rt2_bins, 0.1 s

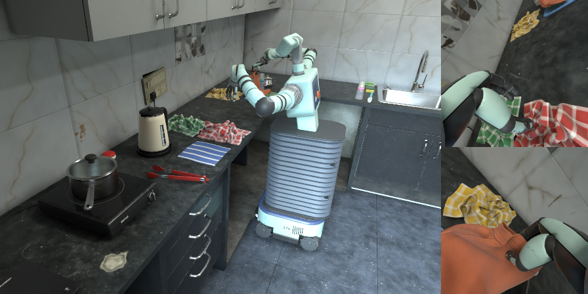R 481 -461 984, 5 -1 -100, 100 -3 5, 0, tips 13 37 101, 14 52 105, 3 49 104. L 400 279 1022, -1 0 -100, -71 70 1, 43, tips 12 -11 105, 18 -67 106, 3 -67 105. Base. Camera -191 1936 1597, 33 -83 -45, -93 -38 2

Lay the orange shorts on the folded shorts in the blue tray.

0 120 129 128 128 125 128 255 128 128 128 128 128 128 128 128 128 128 128 128 128 128 128 117 128 128 128 128 128 128 128 128 128 128 128 128
